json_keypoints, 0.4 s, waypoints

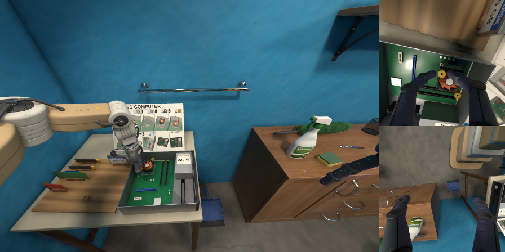R 299 -364 1109, 0 0 -100, 0 100 0, 126, tips 0 -74 146, 0 74 147. L 442 287 858, 0 0 -100, 91 41 0, 22, tips 0 19 146, 0 -19 147. Base. Camera 107 9 1387, 79 9 -61, 11 -99 0
{"right": {"points": [299.7, -364.2, 1228.7, 299.4, -437.3, 1108.7, 299.4, -291.2, 1108.7], "thumb": [0.0, -74.4, 146.1], "index": [0.0, 73.7, 146.7]}, "left": {"points": [441.6, 286.8, 978.3, 461.1, 295.2, 858.4, 423.0, 278.4, 858.2], "thumb": [0.0, 19.2, 146.2], "index": [0.0, -19.0, 147.1]}, "base": [0.0, 0.0, 0.000]}

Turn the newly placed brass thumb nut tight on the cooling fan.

{"right": {"points": [299.6, -364.2, 1228.9, 299.5, -437.4, 1109.0, 299.5, -291.3, 1108.8], "index": [0.0, 73.6, 146.8]}, "left": {"points": [442.0, 287.1, 978.4, 446.7, 307.1, 858.4, 437.7, 266.7, 858.4], "thumb": [0.0, 18.3, 146.1], "index": [0.0, -19.2, 147.1]}}
